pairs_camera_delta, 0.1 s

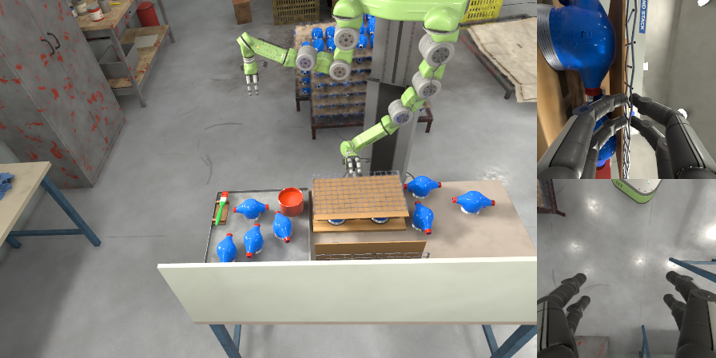R -79 -504 2010, 12 67 73, 1 73 -68, 111, tips 19 -64 146, 18 64 147, -18 64 147, -18 -64 147. L 401 -20 1716, -7 55 -83, -11 -83 -54, 0, tips 19 11 147, 18 -6 145, -18 -6 146, -18 11 147. Base. Camera 1396, -12 -68 -73

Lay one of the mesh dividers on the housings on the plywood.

R: position x=+0 y=+0 z=+0 grip=+1 thumb thumb_x=+0 thumb_y=-1 thumb_z=+0 index index_x=+0 index_y=+1 index_z=+0 middle middle_x=+0 middle_y=+0 middle_z=+0 ring ring_x=+0 ring_y=+1 ring_z=+0 | L: position x=+0 y=+0 z=-1 rotation rx=-0.4 ry=-0.1 rz=+0.1 grip=+1 thumb thumb_x=+0 thumb_y=+1 thumb_z=+0 index index_x=+0 index_y=-2 index_z=+0 middle middle_x=+0 middle_y=+0 middle_z=+0 ring ring_x=+0 ring_y=+0 ring_z=+0 | base forward=+0 left=+0 turn_left=+0.0
